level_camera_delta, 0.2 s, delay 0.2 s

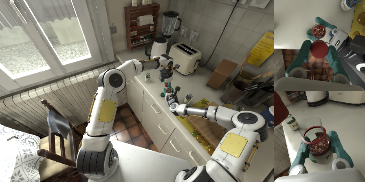R 229 620 543, -2 21 98, 100 0 2, 38. L 202 532 518, 28 96 9, 30 1 -95, 33. Camera 694, 0 76 65, 100 0 0

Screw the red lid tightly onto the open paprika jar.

R483502473500498500490 L511513488499503499467
